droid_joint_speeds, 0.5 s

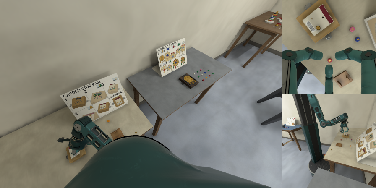R joints -42 11 101 44 -103 92, 309 320 111, 9 16 -98, 77 -63 -3, 32, tips 0 -25 137, 21 12 136, -21 12 136. Torso joints 767. Base. Camera 102 -13 852, 58 -10 -81, -17 -99 0

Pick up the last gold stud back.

[0.45, -0.52, 0.61, 0.10, 0.30, 0.01, 0.78, 0.000, 0.000, 0.000, 0.000, 0.000, 0.000, 0.000, 0.000, 0.000, 0.000, 0.000, 0.000, 0.000]
